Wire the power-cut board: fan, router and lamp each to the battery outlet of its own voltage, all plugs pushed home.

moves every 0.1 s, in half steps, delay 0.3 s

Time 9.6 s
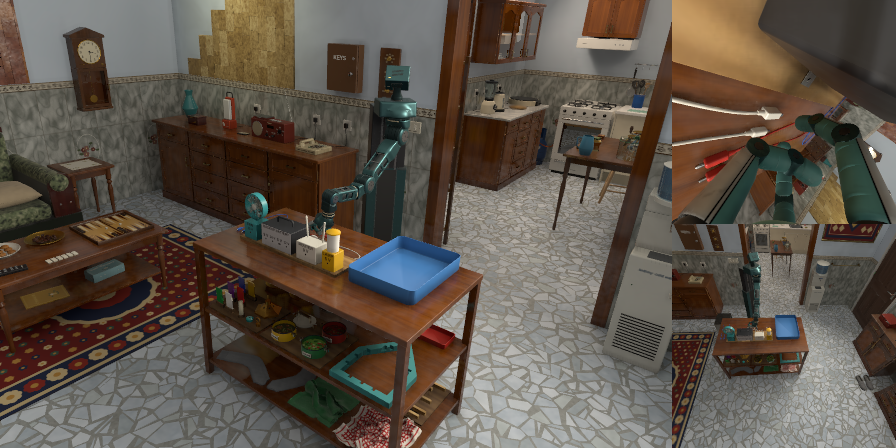C523 R479748811443570544445428542036t500530607i521512653m479512653e544694844

hold
R500516502
R502532502
R502538502
R502534500
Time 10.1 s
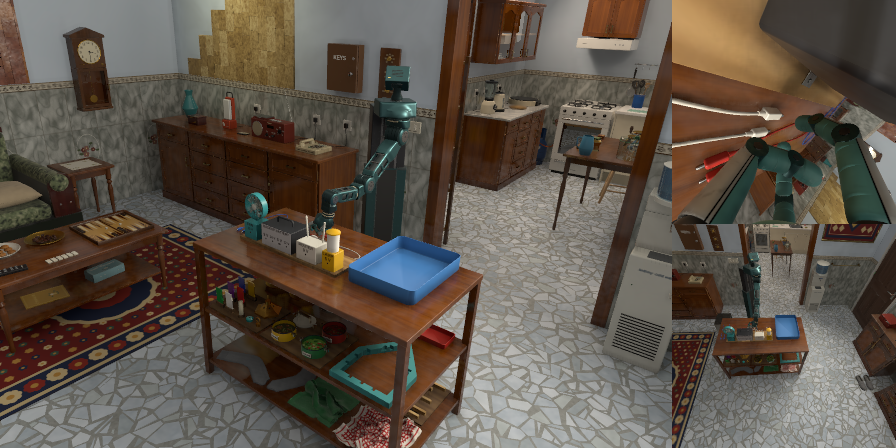C523 R479749811443570544445428542036t500530607i521512653m479512653e544694844

R500528500
R500524502
R500518502
R500514500
R500508500
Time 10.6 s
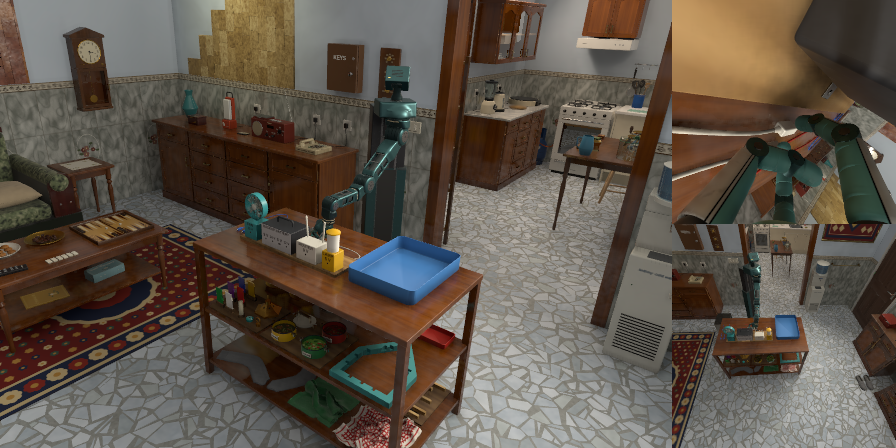C523 R479758811443570544445428542036t500530607i521512653m479512653e544693843

hold
hold
hold
Ri482490496m518490496
Ri476486487m524486487
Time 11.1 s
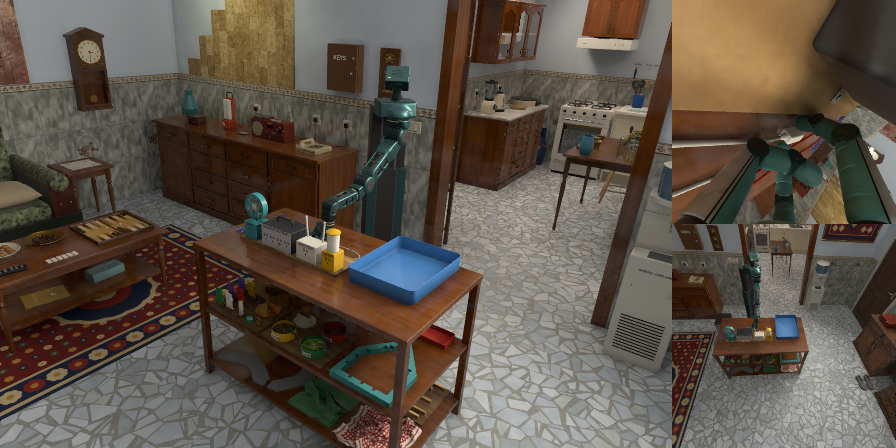C523 R479759811443570544445428543036t500530607i521512653m479512653e544693843

Ri476486486m524486486
Ri476486482m524486482
Ri476486481m524486481
hold
hold
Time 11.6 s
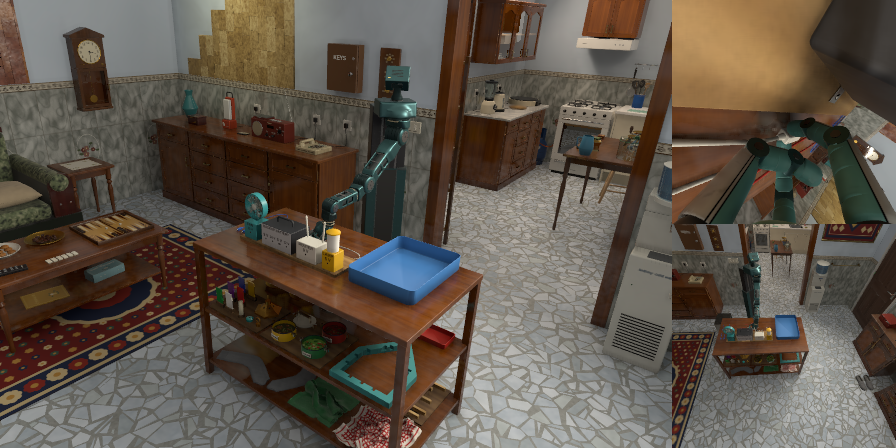C523 R479759811443570544445428543021t500530607i511506650m489507650e544693843

hold
hold
R504484499504502499500
R508462499506504499500
R514436496506506499500
R522420497506506499500
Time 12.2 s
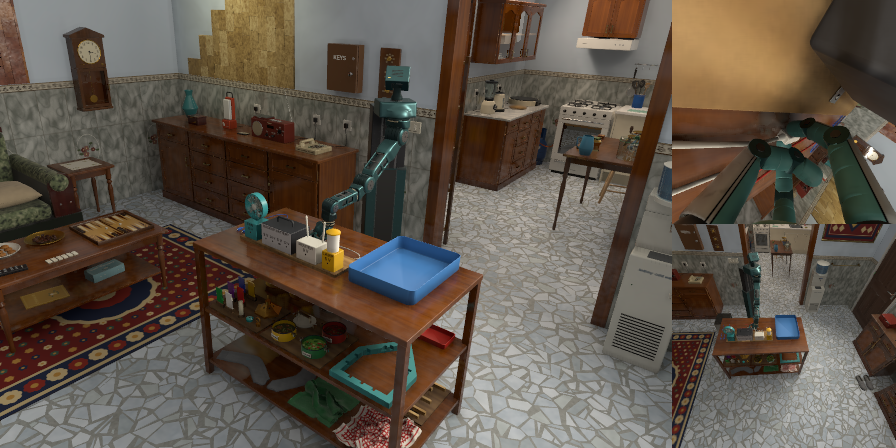C523 R480757811444569545445428542020t500530607i511506650m489506650e544693843

R530406496500504502500
R538402495493504509500
R544406494487508526500
R546410494481512541500
R548412493474504546500
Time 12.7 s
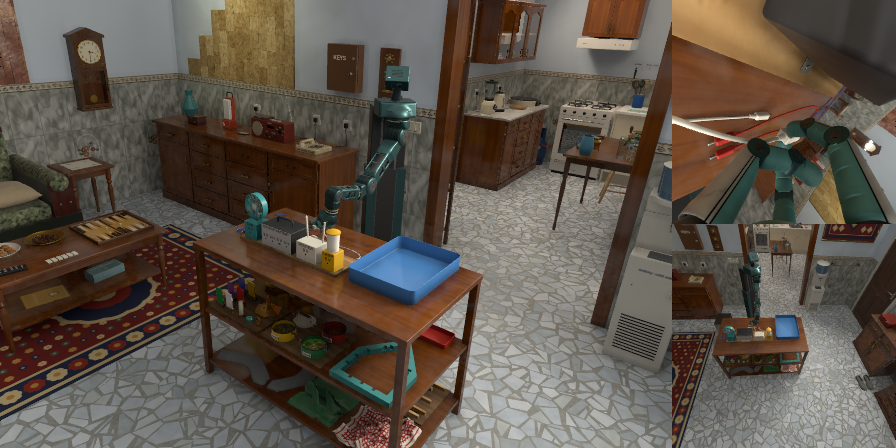C523 R486737810444568547448427544020t500530607i511506650m489506650e548696843

R548410495468494545500
R552398493466488543500
R553386491463486539500
R553378489462488535500
R551378487464490531500
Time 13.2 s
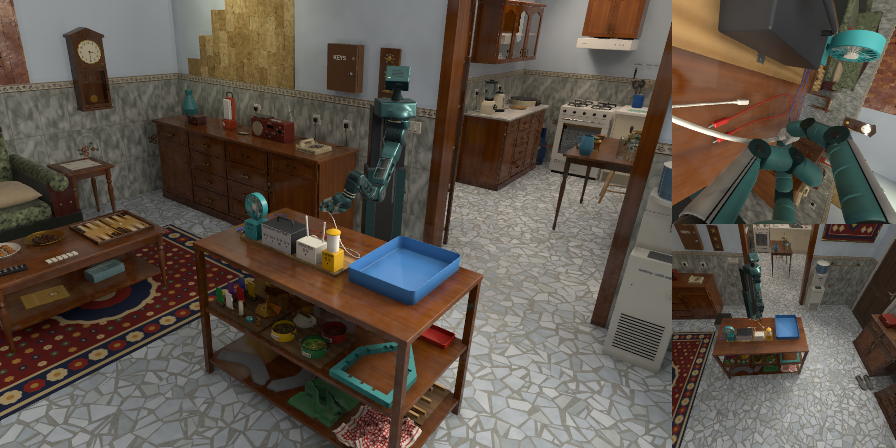C523 R499709808419552528477428565020t500530607i511506650m489506650e563708848

R548376483466492529500
R548376483467494527500
R544376486467494523500
R541374486469494520500
R534372485468494519500
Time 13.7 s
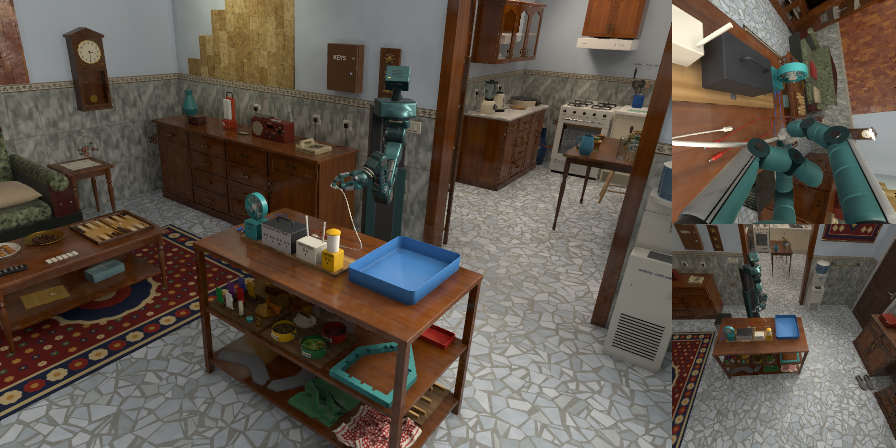C523 R511679804407536508486445583020t500530607i511506650m489506650e571707843

R528372486468494517500
R525372489470492514500
R523370489469490512500
R523368489469488512500
R521368489471486512500
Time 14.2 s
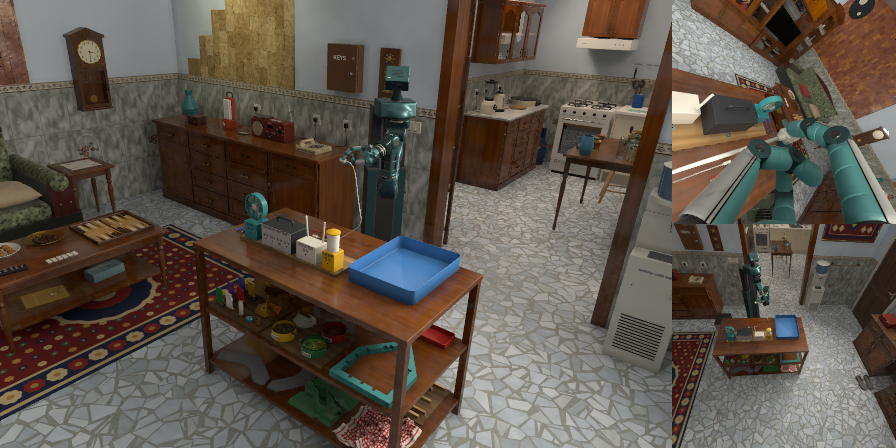C523 R520642800402520492486472595020t500530607i511506650m489506650e575693829

R519370489470488514500
R517370490468490519500
R514370488467492521500
R511372488467494521500
R509378489467496521500
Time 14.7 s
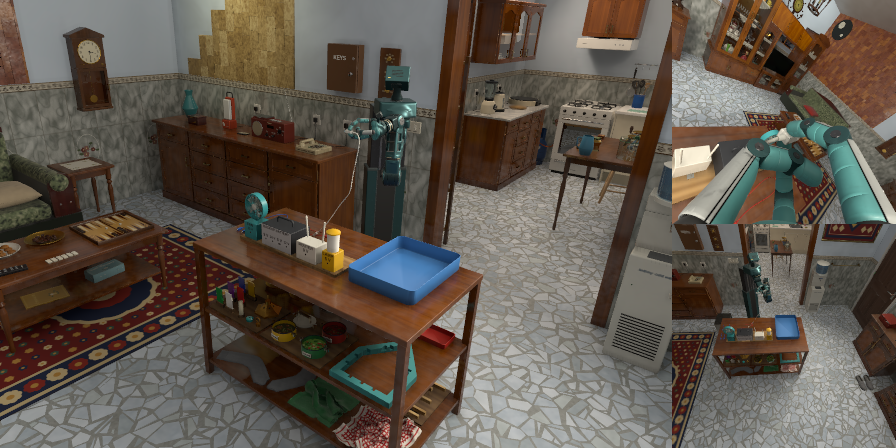C523 R525611797402506479479494598020t500530607i511506650m489506650e576672817

R509388491469498520500
R507404491472498518500
R505420491478498515500
R503440495484500512500
R502458498487500510500
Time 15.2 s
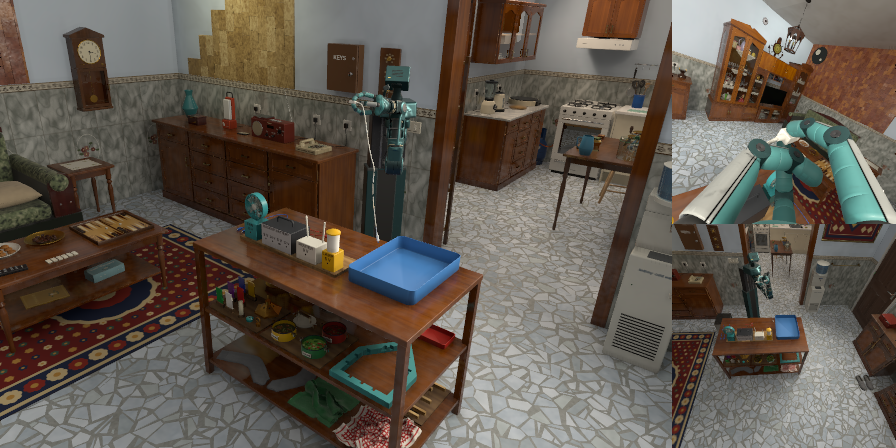C523 R527580794404483478475518595020t500530607i511506649m489506650e577657812

R502478498
hold
hold
R500500500
hold
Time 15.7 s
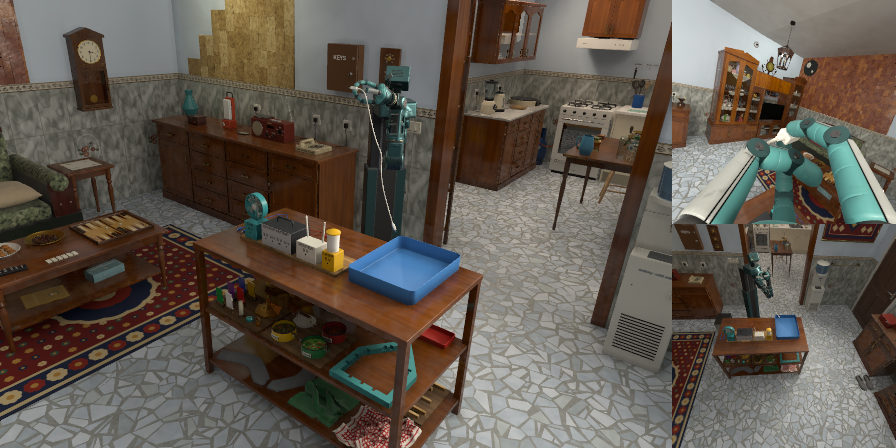C523 R528570793405475480473525593020t500530607i511506649m489506650e577654812

hold
hold
hold
hold
hold
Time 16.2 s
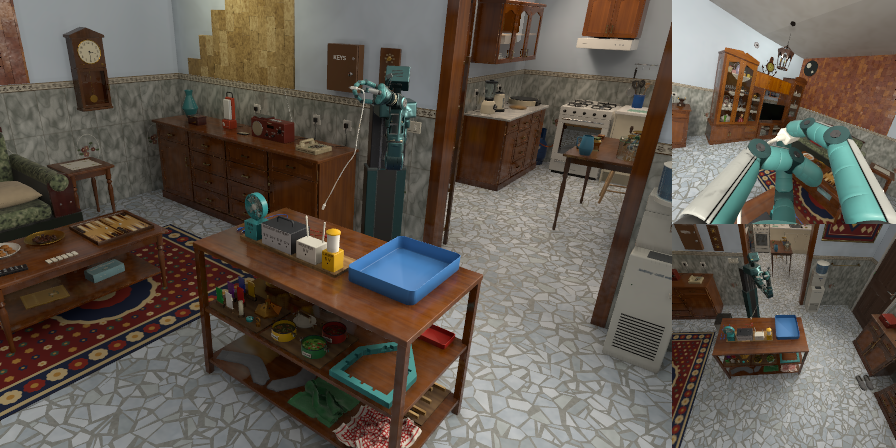C523 R528570793405475480473525593020t500530607i511506649m489506650e576654812

hold
hold
hold
hold
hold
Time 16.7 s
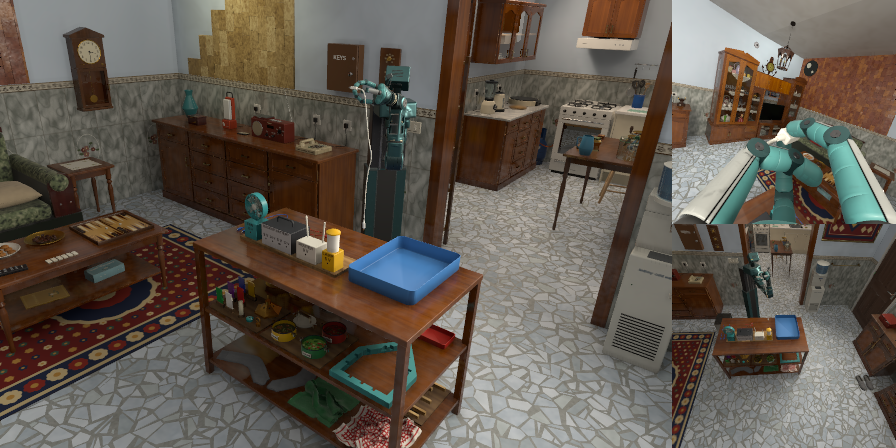C523 R528570793405475480473525593020t500530607i511506649m489506650e576654812

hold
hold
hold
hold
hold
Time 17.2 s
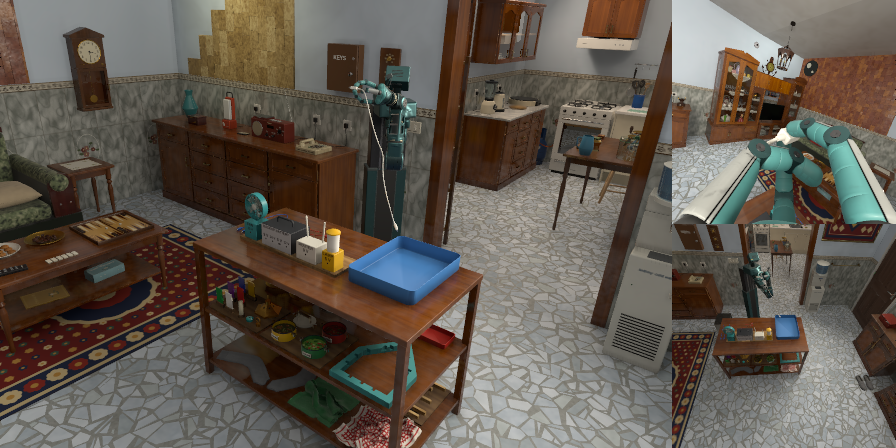C523 R528570793405475480473525593020t500530607i511506649m489506650e576654812

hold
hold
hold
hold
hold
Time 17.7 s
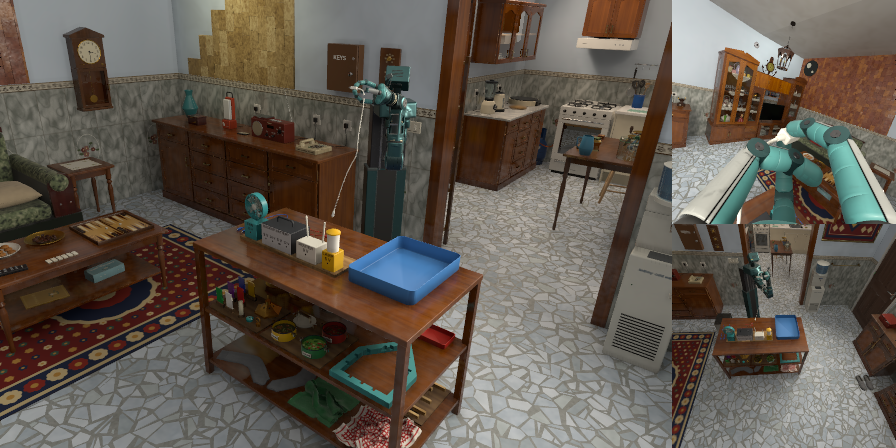C523 R528570793405475480473525593020t500530607i511506649m489506650e576654812

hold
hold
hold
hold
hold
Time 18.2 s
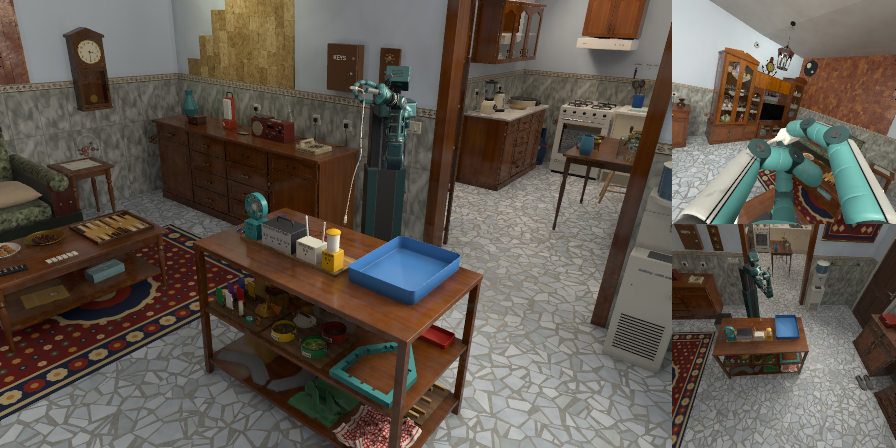C523 R528570793405475480473525593020t500530607i511506649m489506650e576654812

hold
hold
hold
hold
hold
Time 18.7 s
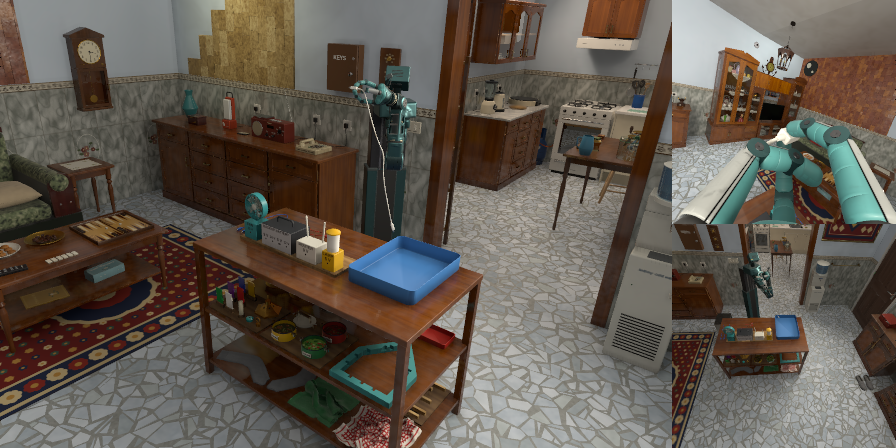C523 R528570793405475480473525593020t500530607i511506649m489506650e576654812

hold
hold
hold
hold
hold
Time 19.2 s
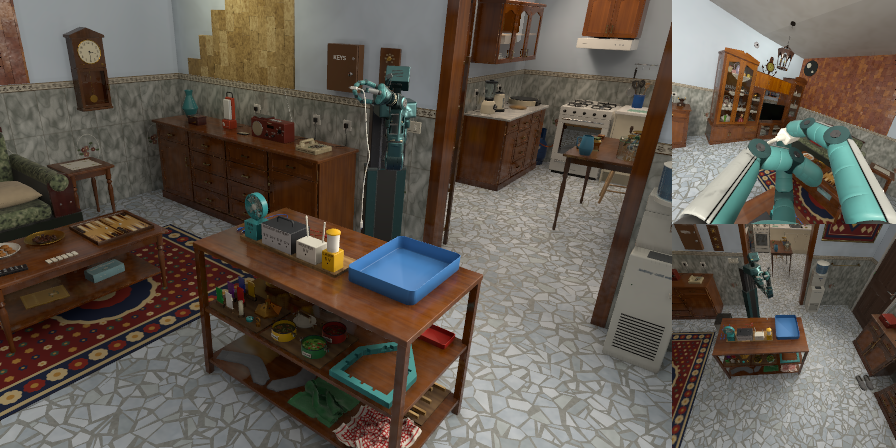C523 R528570793405475480473525593020t500530607i511506649m489506650e576654812

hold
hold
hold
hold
B499500503
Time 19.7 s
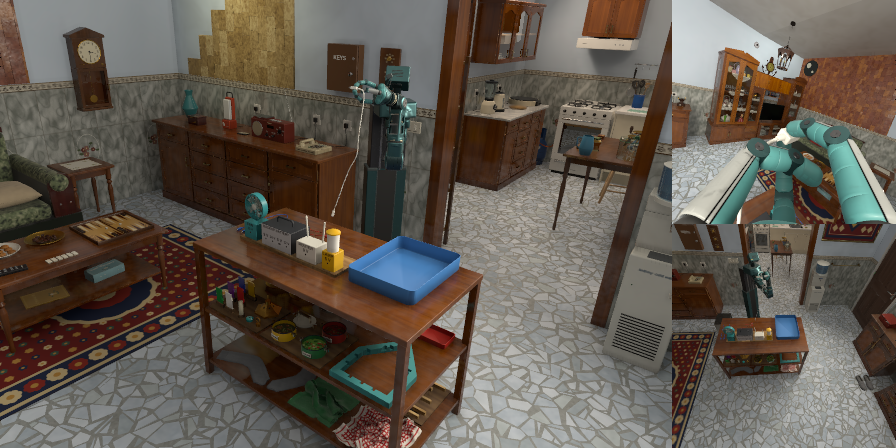C523 R528570793405475480473525593020t500530607i511506649m489506650e576654812

B496500513
B493500528
R502498502 B489500545
R505498503 B486499559
R506498503 B483499571
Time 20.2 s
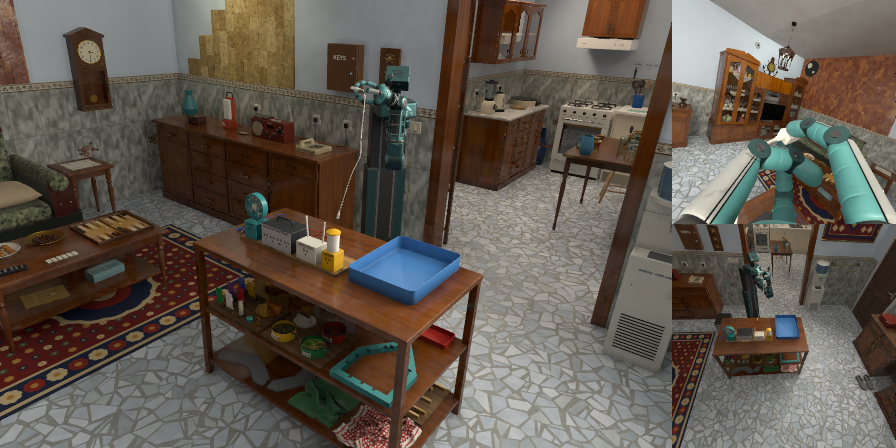C523 R532570792406475476469525592020t500530607i511506649m489506650e579654813

R505500503500498500500 B481498580
B479498585
B479498587
R498498500 B480498585
B481498580
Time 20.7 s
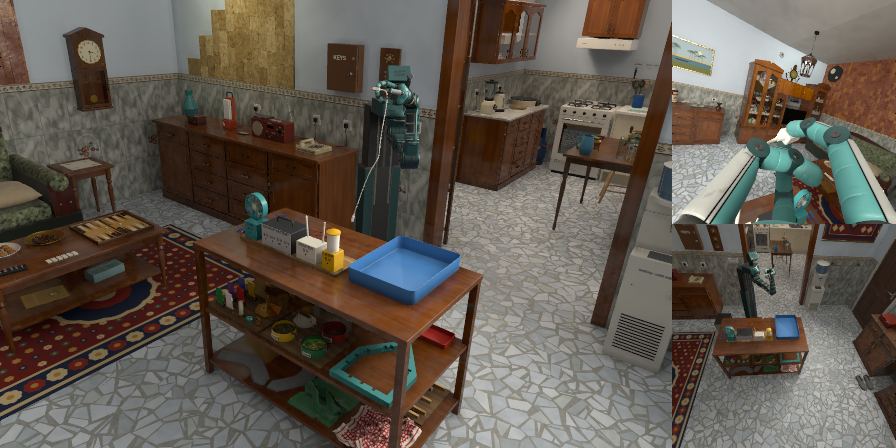C523 R562570792415475453448525582020t500530607i511506649m489506650e601654823

B483498570
B485498559
B489499545
R496500499 B492499529
hold
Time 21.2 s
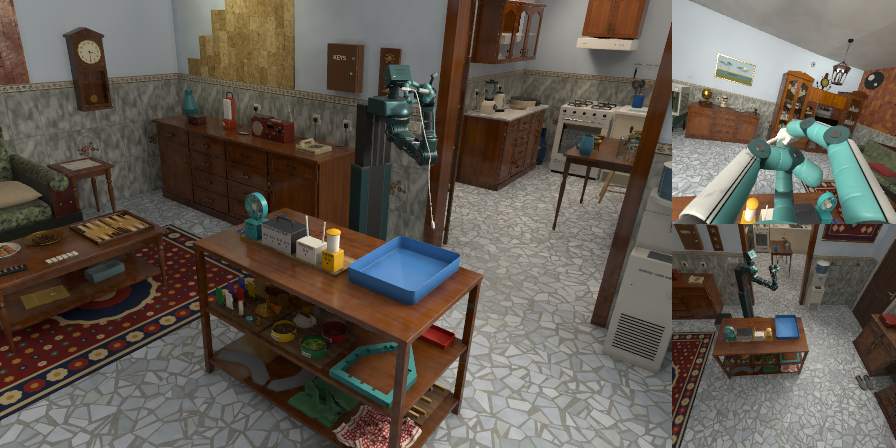C523 R588569798428475436431525568020t500530607i511506649m489506650e621654838

R495502497 B503499503
R497502496 B511499502
B518499504
R507502495500502500500 B526499506
B534499509
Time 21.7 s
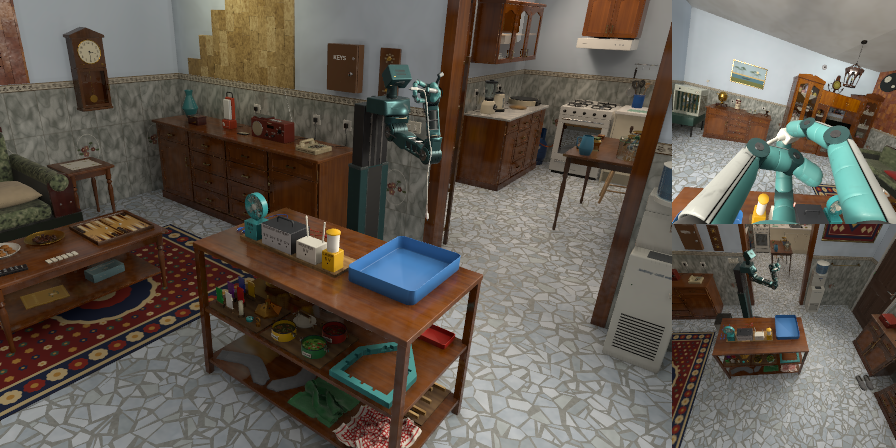C523 R595569800432475431427525563020t500530607i511506649m489506650e626654841

B541499513
B547500517
R503502495 B553500521
B558500523
B562501524
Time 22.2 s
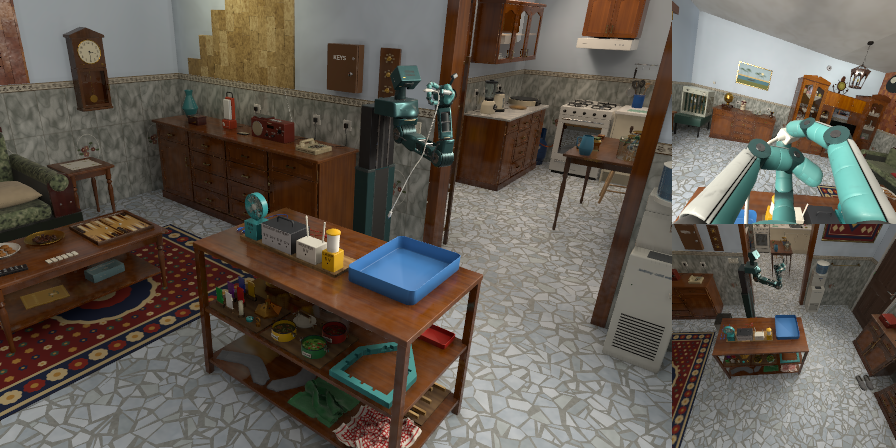C523 R616569785435475429424525560020t500530607i511506649m489506650e643654830

B566501527
R504500499 B570501527
B572501527
B574501529
B574502529
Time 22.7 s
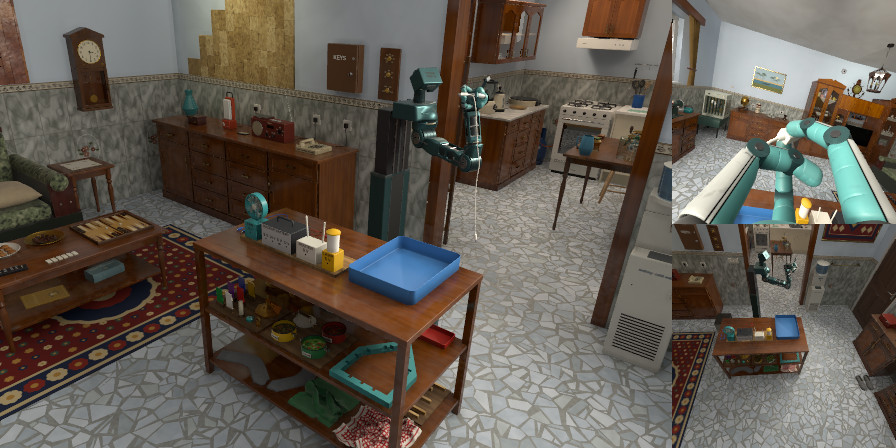C523 R649570766440475424420525554020t500530607i511506649m489506650e674654811

B574502530
B573502528
B572502526
B569501525
B566501524
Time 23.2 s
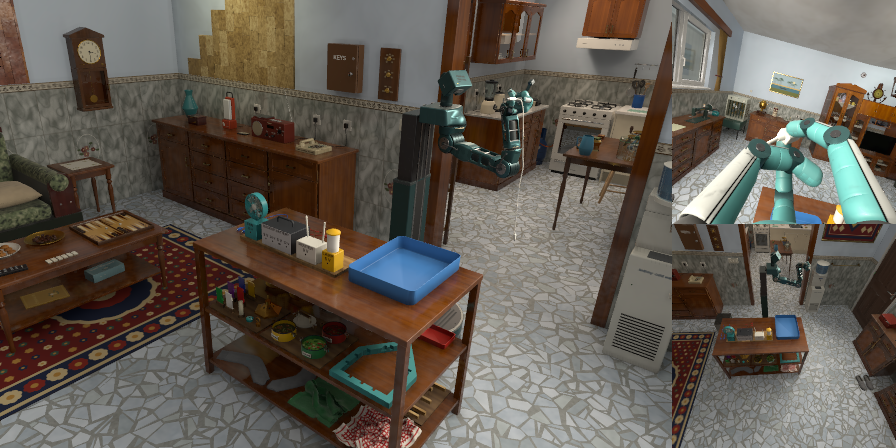C523 R697570744450475417414525545020t500530607i511506649m489506650e713654794

B561501524
B556501523
B551501519
B545501517
B538501515
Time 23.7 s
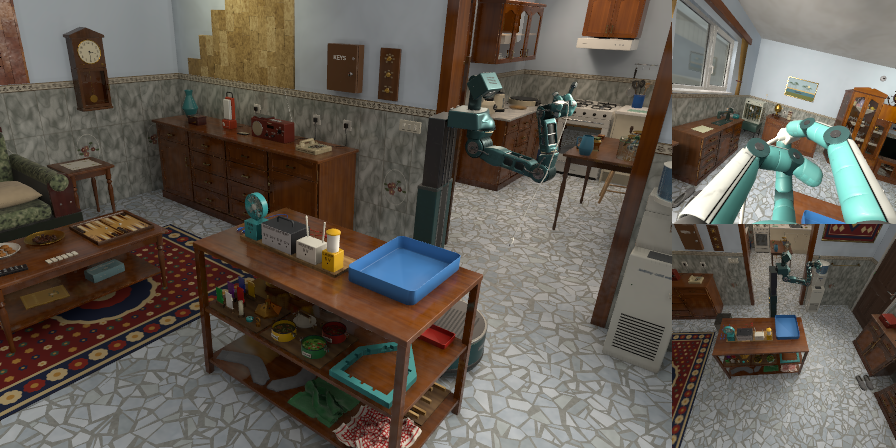C523 R735570730457475413411525537020t500530607i511506649m489506650e747654781

R494498503 B531501511
B524500508
B516500505
B508500503
B504500499
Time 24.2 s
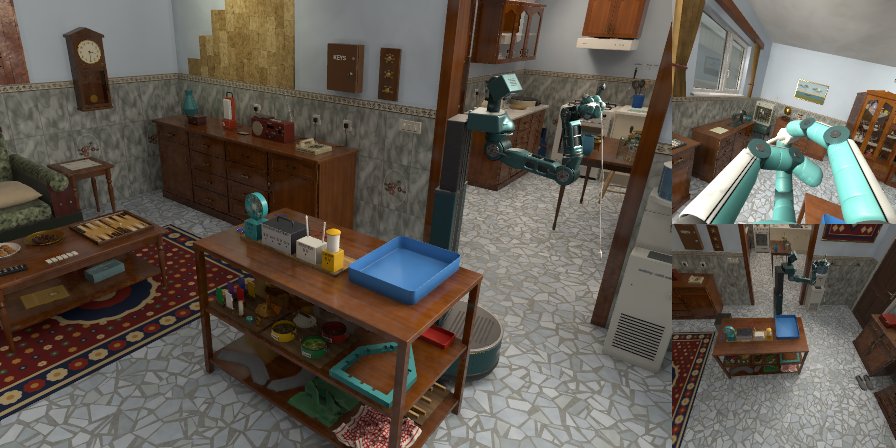C523 R755570725460475412409525534020t500530607i511506649m489506650e768654776

B507500492
B515500484
R505502495 B524500476
R509504491 B532499468
B539499460
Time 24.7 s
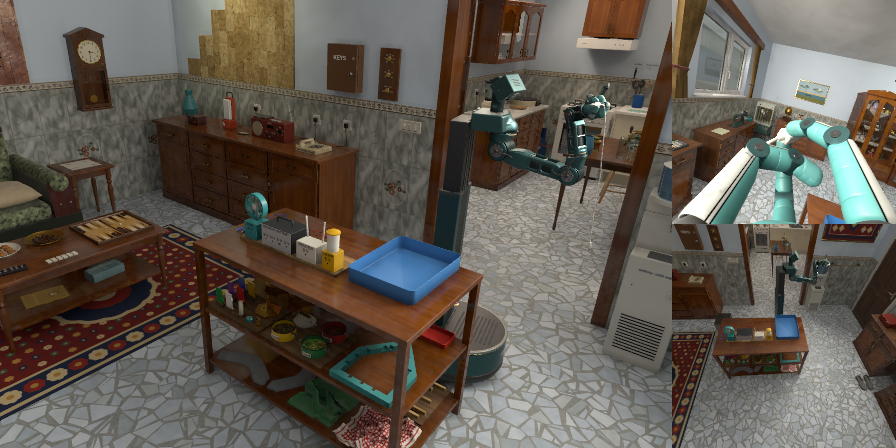C523 R755569723459475412410526535020t500530607i511506649m489506650e771654773

B546498455
B552498450
B557497444
B562497439
R501502494 B566496435
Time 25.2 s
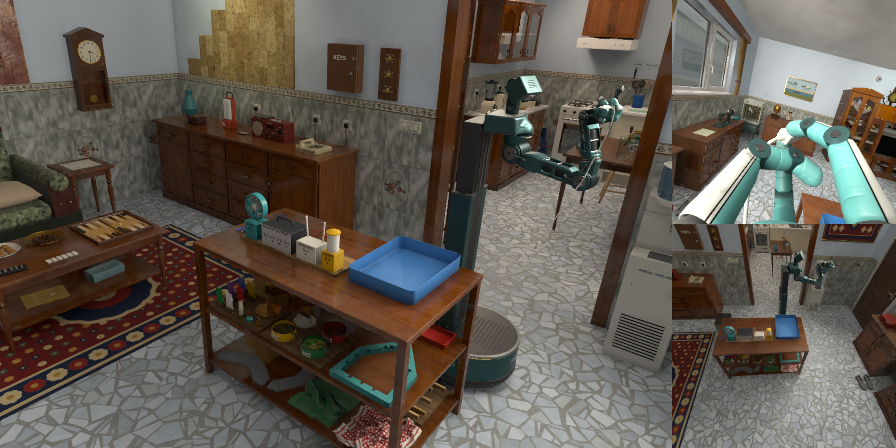C523 R755569701445475420417525549020t500530607i511506649m489506650e778654750

B570496432
B572495430
B574495429
B574495428
B574495429
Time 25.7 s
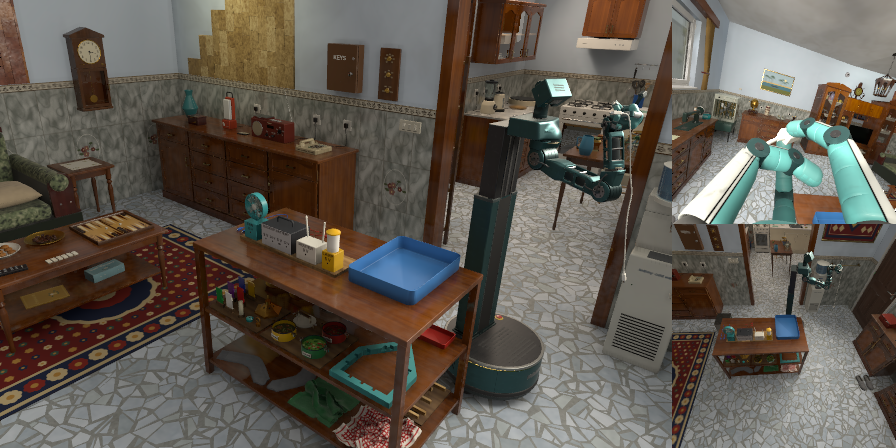C523 R750569671429475434429525566020t500530607i511506649m489506650e782654712

B572495429
B570495432
B568495435
B564496439
B559496444
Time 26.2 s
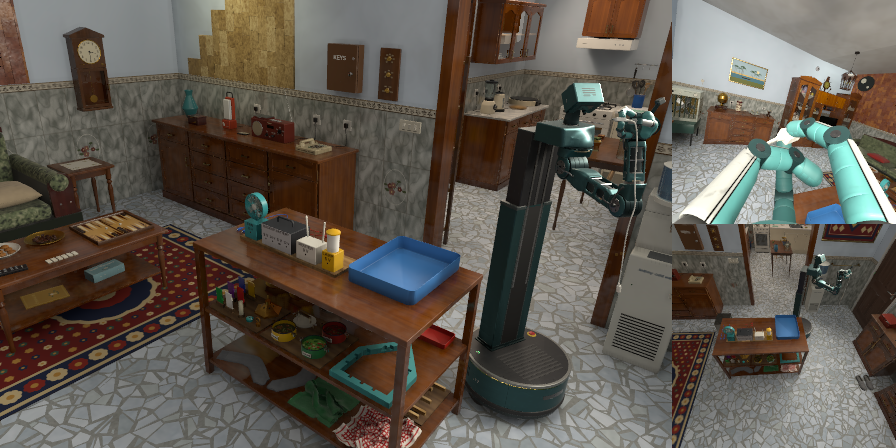C523 R734570640414475455449525582020t500530607i511506649m489506650e776654671

B554497449
R499498506 B549497454
B542498460
B535498467
R501498504 B527499475
